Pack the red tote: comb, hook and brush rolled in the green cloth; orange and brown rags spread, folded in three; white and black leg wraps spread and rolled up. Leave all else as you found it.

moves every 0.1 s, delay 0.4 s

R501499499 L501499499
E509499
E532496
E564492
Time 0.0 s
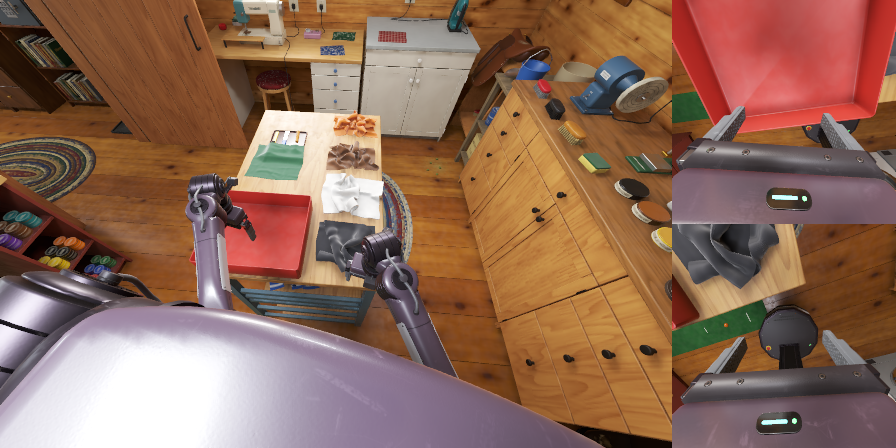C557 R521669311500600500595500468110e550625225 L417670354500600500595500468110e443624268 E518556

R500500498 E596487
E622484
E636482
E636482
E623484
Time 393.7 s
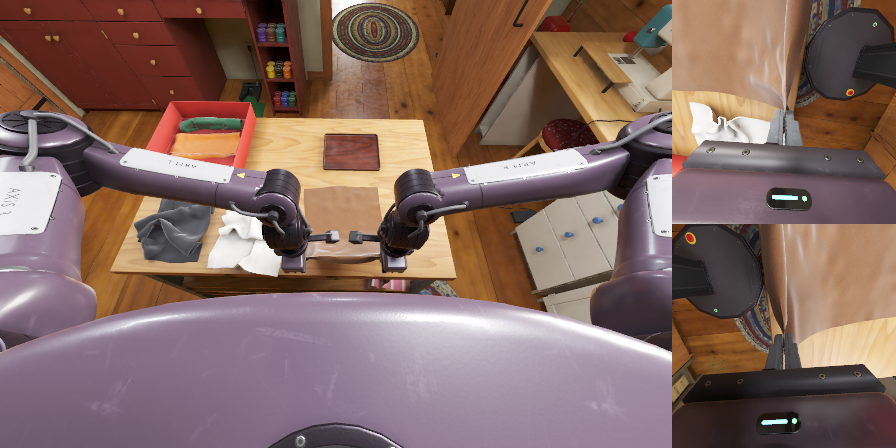C563 R529651306500599512501488599003e597556306 L474651306501599512500512401003e406558312 E500563

R500484501e495479503 L500483501501500500500e504477501
R500488501501500500500e497484501 L499487501501500500500e503483500
R499491502e498487501 L499492501501500500500e504485500
R500496501e496491501 L500497501
Re497496501
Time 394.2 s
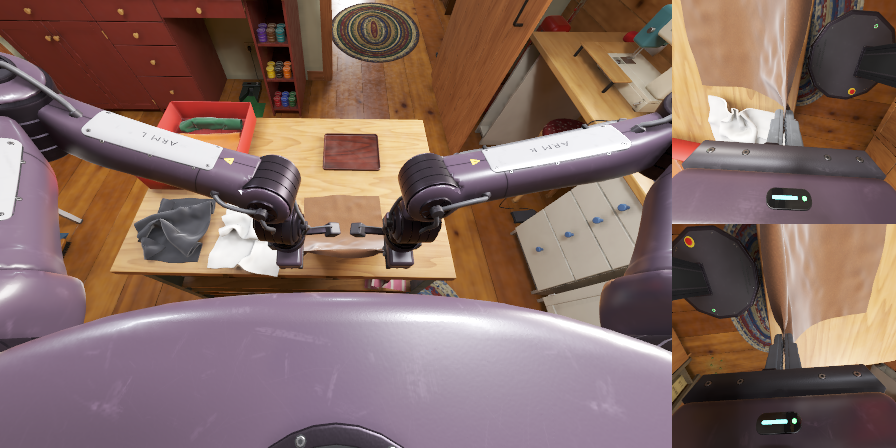C563 R529641306500599515500485599003e597546306 L474640306500599515500515401003e409544313 E500563

hold
hold
hold
R500513501498500500500 L501513501498500500500
R501524500496500500500 L501524501496500500500
R502528501495500500500 L501528501495500500500
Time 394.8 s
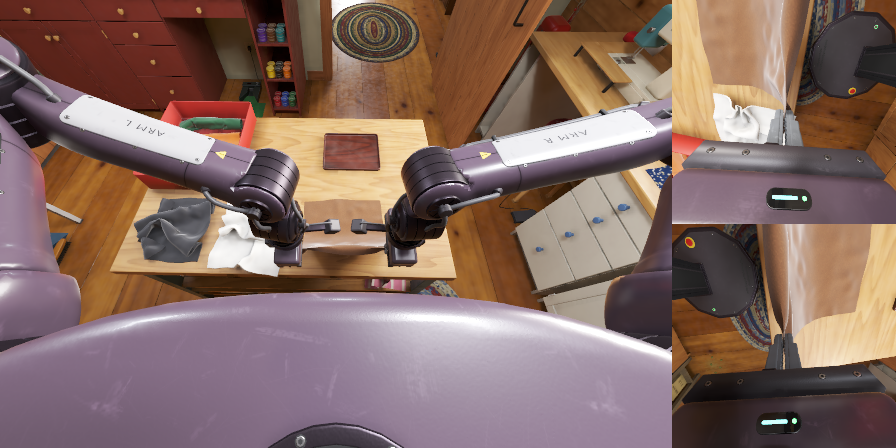C563 R529637305500599515500485599003e596543306 L474638306500599516500516401003e409540313 E500563

R501528501495500500500 L502527500495500500500
R501527500495500500500 L502527499495500500500
R502527499495500500500 L501527499495500500500e505513503
R501527499495500500500 L502527500495500499500e504511502
R501526500495500500500 L502526501495500499500
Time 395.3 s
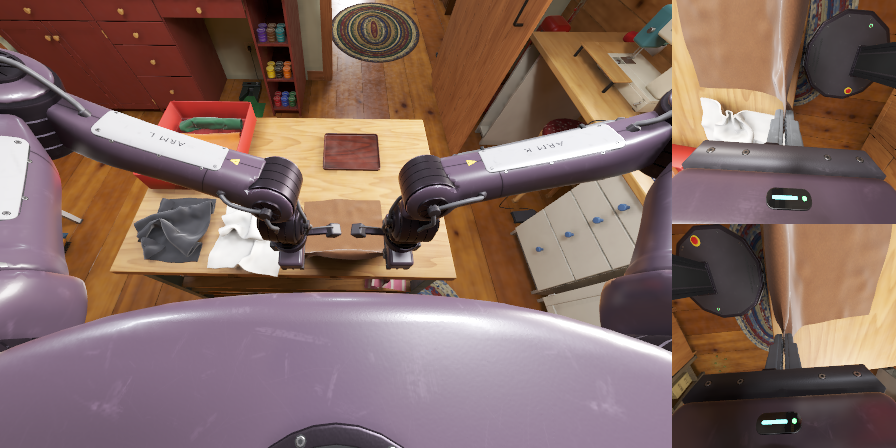C563 R529648305500600509500491600003e596549306 L475648305500600509500509400003e410547314 E500563

R501519507 L500520507
R500512514499500500500 L499512514499500500500
R500508516 L500508516
R500509516 L500509515
R499510515 L500510515
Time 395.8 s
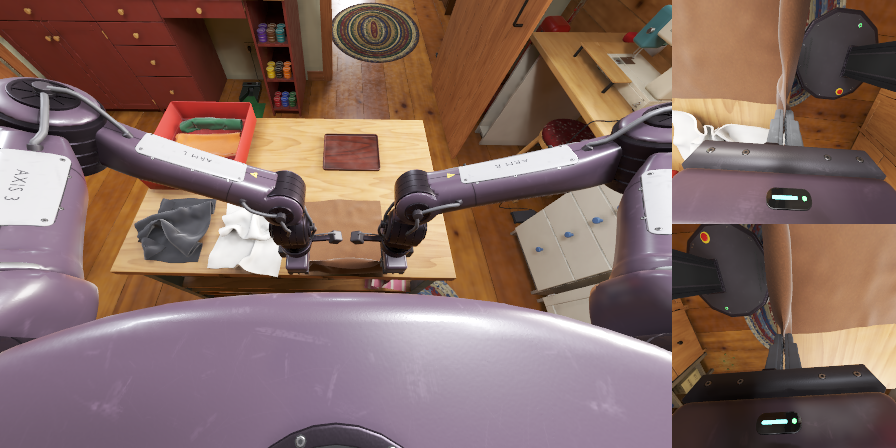C563 R530661305500600500500500600003e595557307 L476662306500600500500500400003e413555315 E500563

R499511514e496501502 L500511515
R500512514e497500502 L500512514
R500513514 L499513513
R500514512 L499514512
R500514511 L500514511
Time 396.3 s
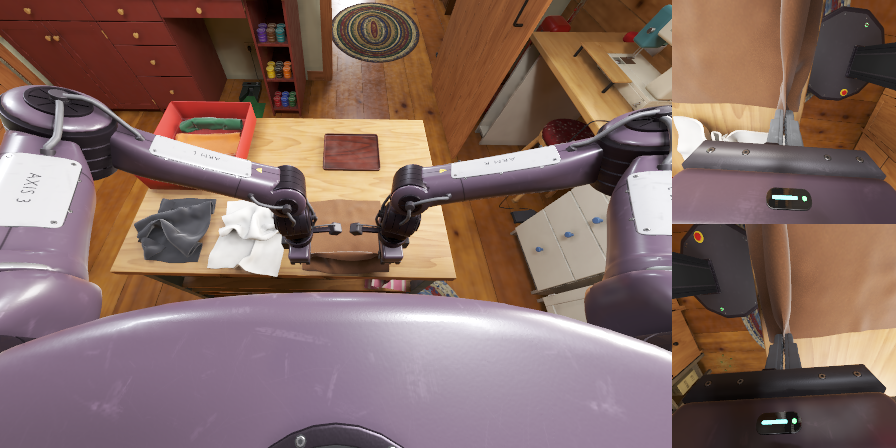C563 R530666313500600500500500600003e592558308 L476666313500600500500500400003e414557315 E500563

R500514511 L500515511
R500515510 L500516510
R500516509 L500516509
R499516507500500500515 L500515508500500500515
R499511504 L500510505
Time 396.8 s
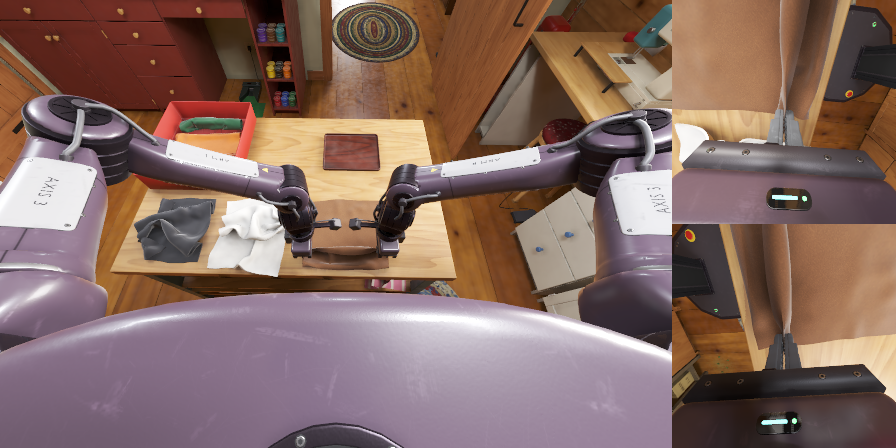C563 R530673319500600500500500600003e589561309 L476673319500600500500500400003e416561316 E500563

hold
R501502501
hold
hold
hold
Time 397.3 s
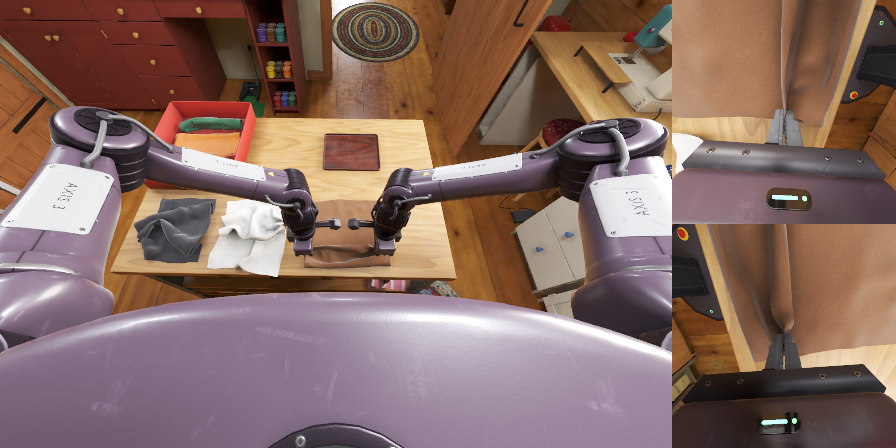C563 R530678322500600500500500600007e587564310 L476678322500600500499500400003e419564316 E500563

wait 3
R500502502
R500503505 L500503504
R499504507 L500504507e501496501
R499504508 L500505509
R500504509 L500504509
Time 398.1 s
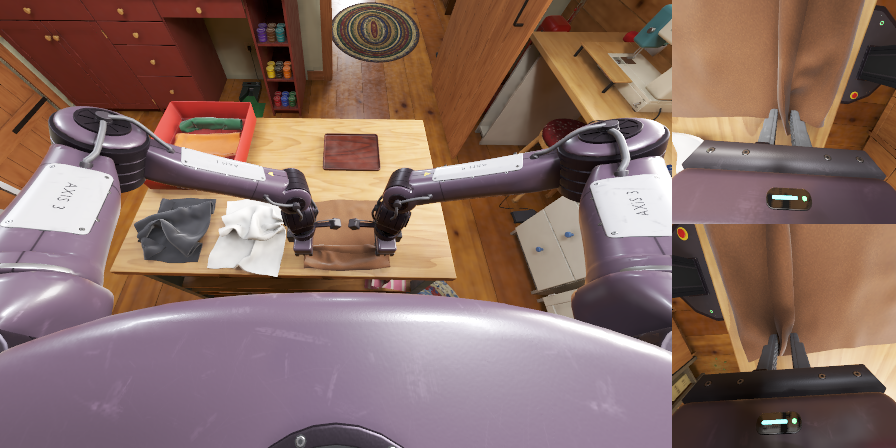C563 R530678322500600500500500600018e587564310 L476678322500600500500500400018e418564316 E500563

R500504510 L499503509
R499502511 L500502511
R499502512 L500502513
R499502513 L500502512
R500502513 L499502512
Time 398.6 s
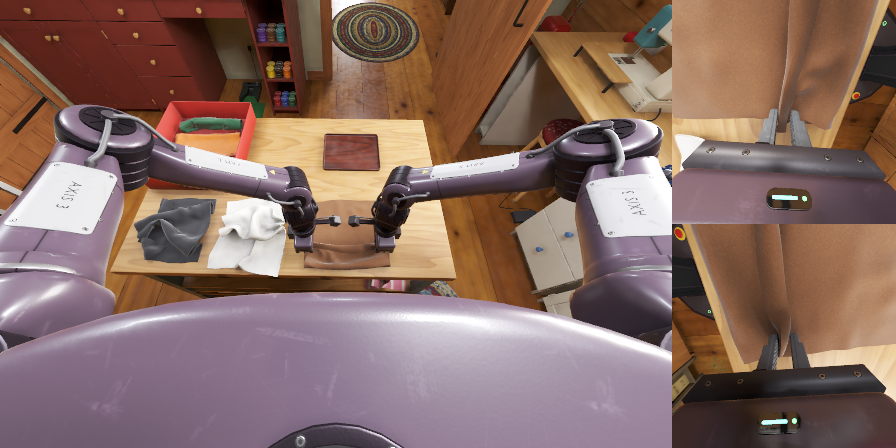C563 R531679325500600500500500600018e586565310 L476679326500600500500500400018e420564316 E500563

R500502512 L500502512
R500502512e499494502 L500502513
R500500513500500500506 L500501513500500500506
R499493516 L500494516
R500487521499500500511 L500487520499500500511
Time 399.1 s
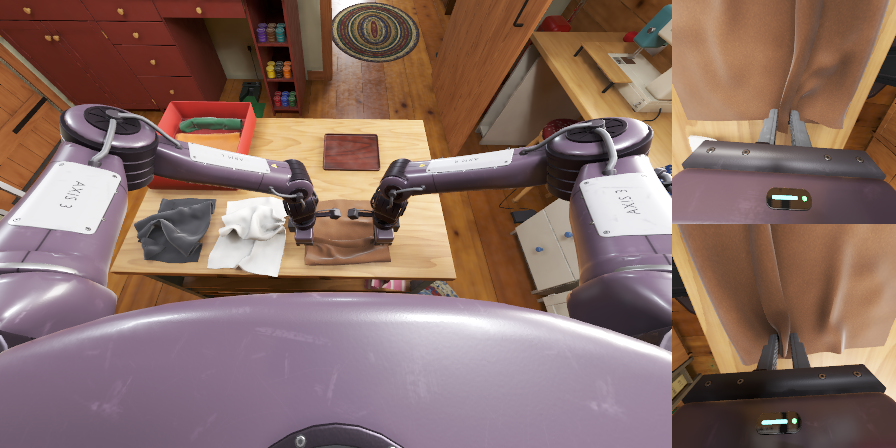C563 R530679331500600500500500600018e584565311 L476679331500600500500500400018e422564317 E500563

R500487525 L500486524
R500491527499500500508 L500490526499500500513e504488503
R499494529 L500494527
R499497529499500499505 L500497528499500500506
R499499529 L500500529
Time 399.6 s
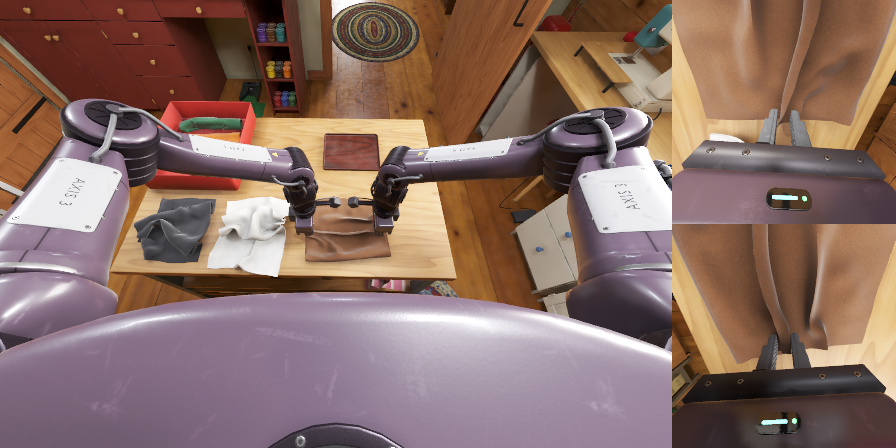C563 R530674340499600499500501600029e581561313 L476675340500600499500499400027e423561318 E500563

R499501530500500500505 L500502529500500500505
R500503530 L499503529
R500504528499500500500 L499504527499500501500
R500504518 L500504517
L501503507
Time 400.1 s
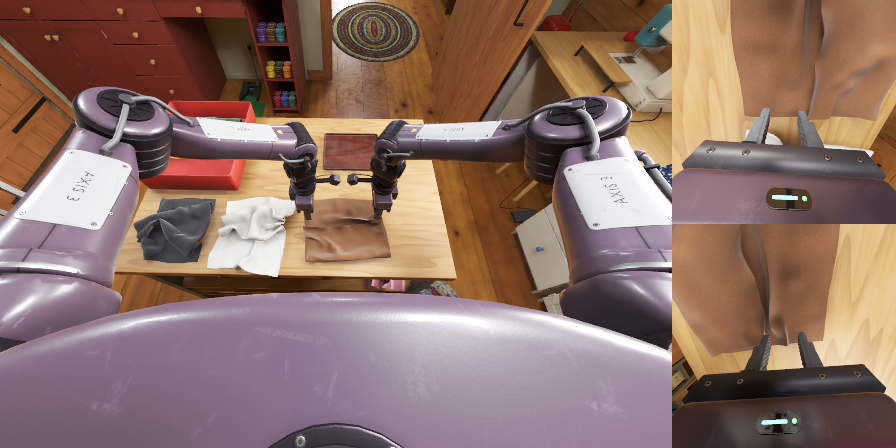C563 R530671355500600498500502600044e572561316 L476671354501600498500498400044e431560319 E500563

hold
L500502502
hold
R500503504 L500504503
R500508505 L500508504
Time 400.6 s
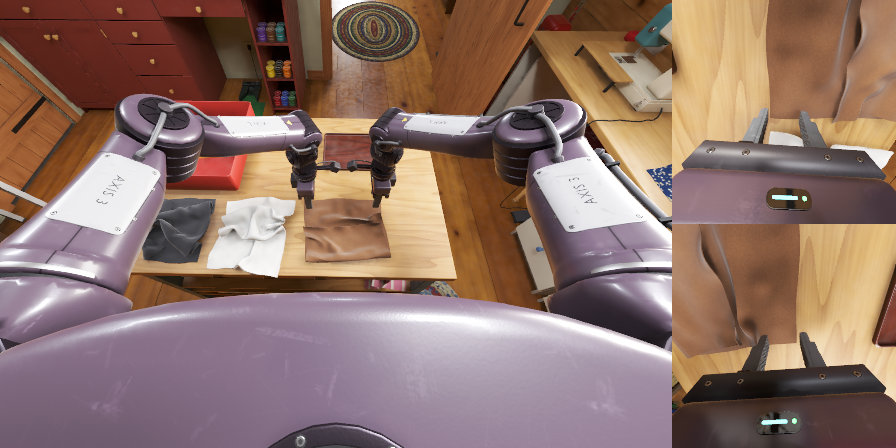C563 R530672363499600497500503600044e566563317 L476672362500600497500497400044e437562319 E500563

R500512505500500499500 L500512506
R500514505 L500514507
R500514506 L499514507
R500513504 L499513506
R500511503 L500512504
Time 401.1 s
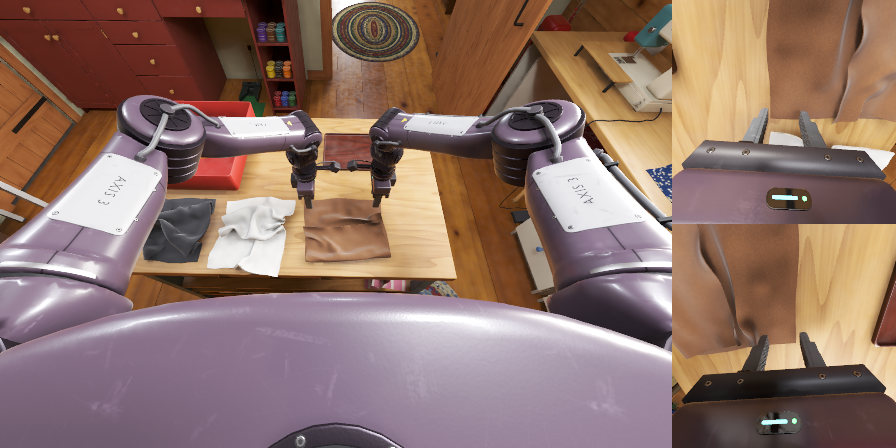C563 R530673364500600497500503600044e564565317 L476673363500600498500498400044e439564319 E500563

R500511503 L500511503
R500511502 L501511502
R500508503 L500508503
R500504503500501500494 L500505503500500500494
R500504503e509492501 L500505502
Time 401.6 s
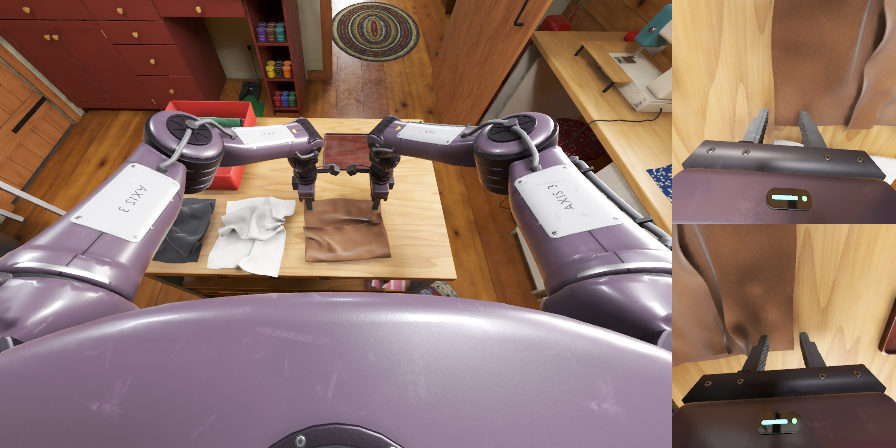C563 R531679365500600498500502600044e561569316 L476679365500600498500498400044e443569317 E500563

R500504504500500500493 L500504502500500500493
L500504501
R500505505500500500493 L499504501500500500493
hold
R500505505500500500493 L500504502500500500493
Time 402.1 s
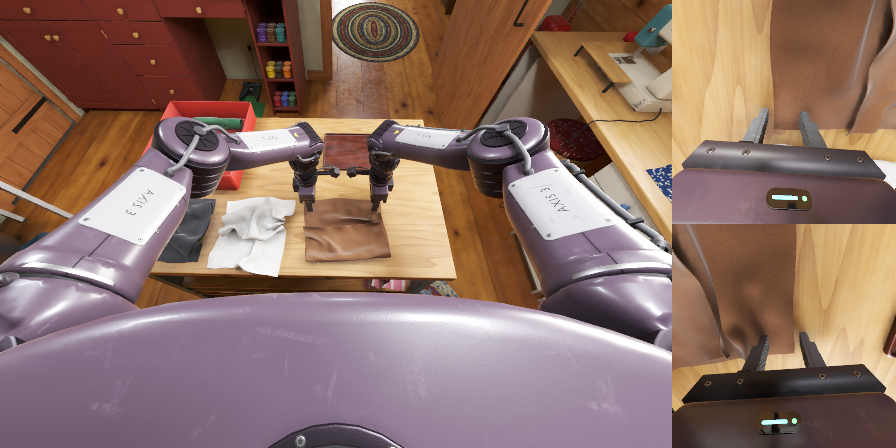C563 R531680365500600498501502600037e560569317 L476680365500600498500498400038e444570318 E500563

L500504501
R500505504500500499493 L500504501500500500493
R500505505
R500505505500500500493 L500504501500500500494
R500505505
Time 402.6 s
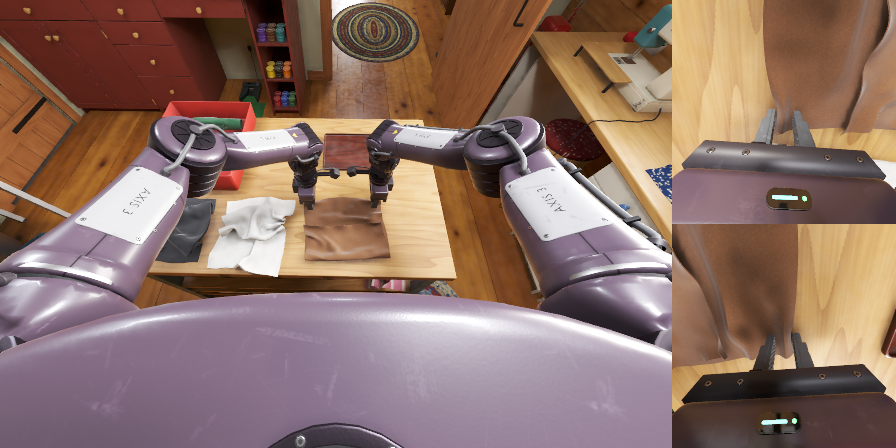C563 R531680366500600498501502600024e559570317 L476680364500600498499498400023e442569318 E500563

R500505505500500500497 L500504501499500500497
hold
R500505504500500500497 L500504501500500500497
L500504500
R500505504 L500504500
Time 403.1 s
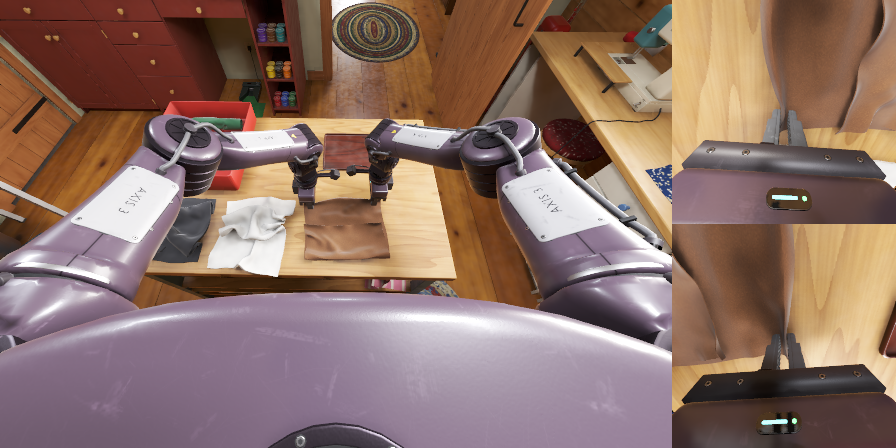C563 R531680367500600498501502600004e557570317 L476680364500600498499498400005e441569318 E500563

hold
hold
R500505504500500500504 L500504502499500500504
hold
hold
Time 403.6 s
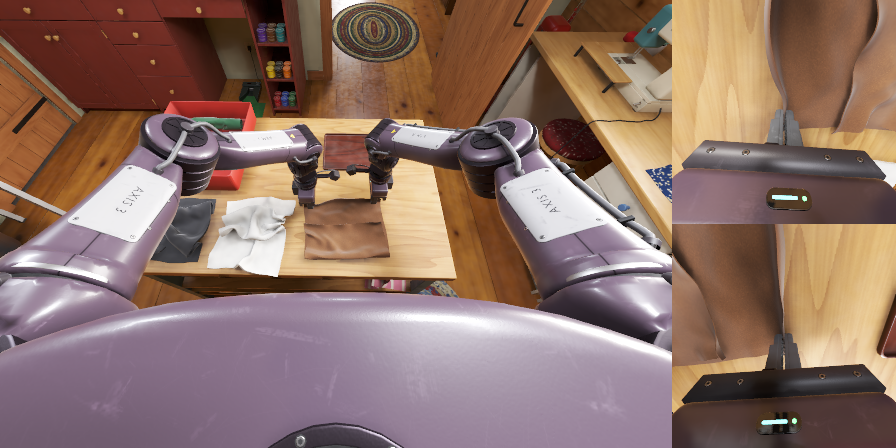C563 R531680368500600498501502600002e557570317 L476680363500600498500498400002e440569318 E500563

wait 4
R500498500501500500500 L501498500501500500500
R500490497502500500500 L501491498502500500500e479481504
R501486495502500500500 L501487497503500500500
R501487492502500500500 L501488494502500500500
R501489490503500500500 L501489492502500500500
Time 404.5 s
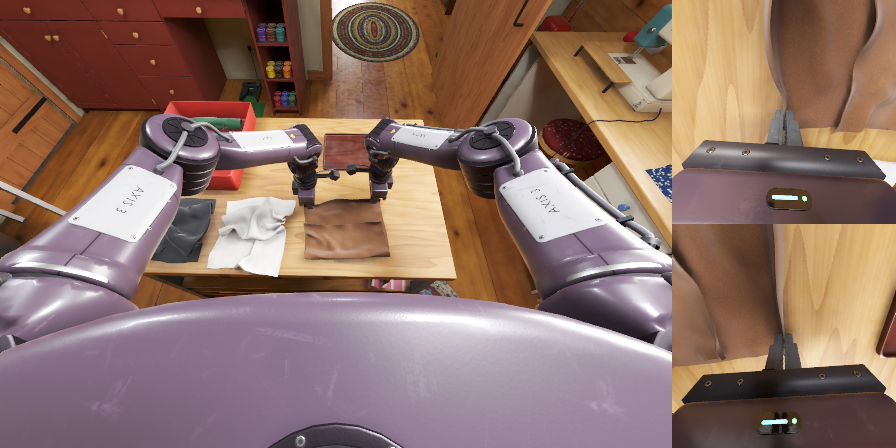C563 R531680368500600498501502600003e559569317 L476680362500600498499498400003e439568318 E500563

R500491489 L501491491502500500500
R500494487502500500500 L501492491502500500500
R501495487502500500500 L501494490502500500500
R501495486502500500500 L501495489503500500500
R500496485502500500500 L501496488503500500500
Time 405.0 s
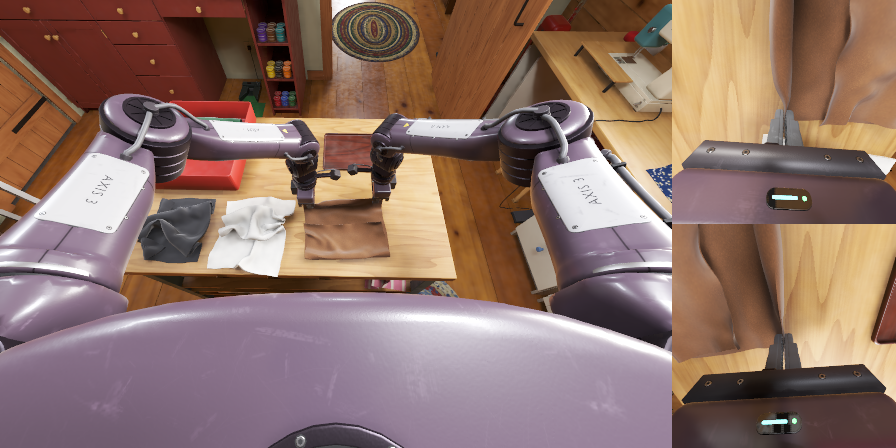C563 R531672362500600504501496600003e571562316 L476672358500600503499503400002e431561319 E500563

R500498485503500500500 L501497487502500500500
R501499485503500500500e518491494 L501498487502500500500
R501500485502500500500 L501500487502500500500
R500500485502500500500 L500501487502500500500
R501501485502500500500 L500501487503500500500e491493498
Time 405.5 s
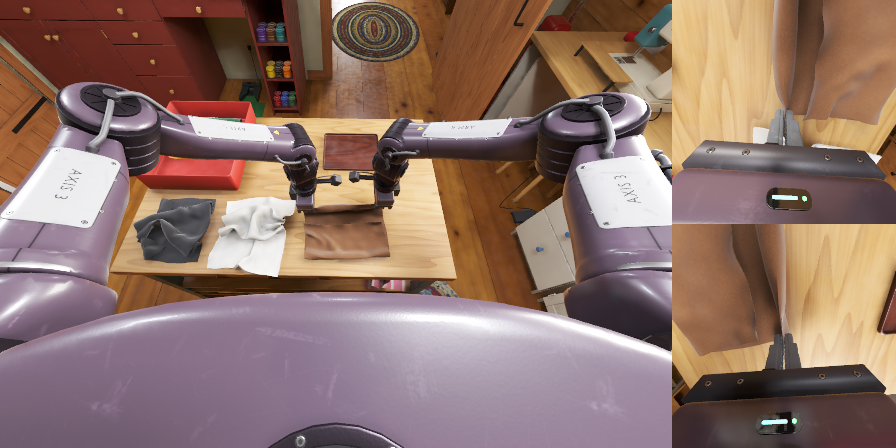C563 R531668354500600508501492600003e580559314 L477668351500600509500509400002e424557318 E500563

R501502484502500500500 L501502487503500500500
R501503484503500500500 L501503486502500500500
R500504484503500500500 L501505486502500500500
R500506485502500500500 L501506487503500500500
R500507485502500500500 L500507487503500500500
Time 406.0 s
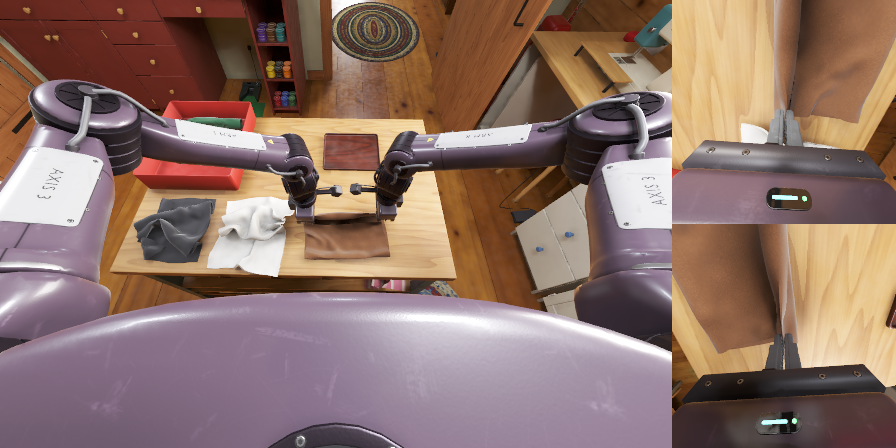C563 R532667344500599513501487599003e587557311 L477667343501599514499514401002e420556317 E500563

R501508486503500500500 L500508488502500500500
R500509486503500500500 L501509489502500500500
R500511487502500500500e504500498 L501511490503500500500
R501513489502500500500e504501498 L500514491503500500500
R500515492503500500500 L500516493502500500500
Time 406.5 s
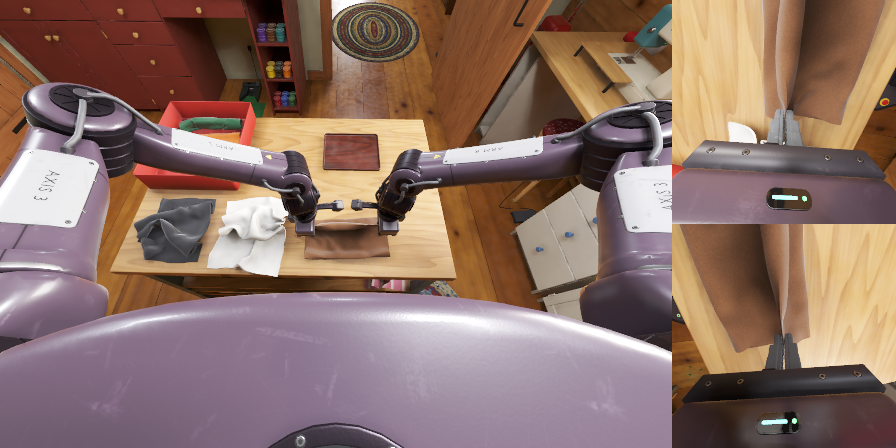C563 R532669335500598518501482598003e591559309 L478669335501598519499519402002e418558317 E500563

R500516494503500499519 L500515496502500500519
R500511497 L500510499
hold
hold
hold
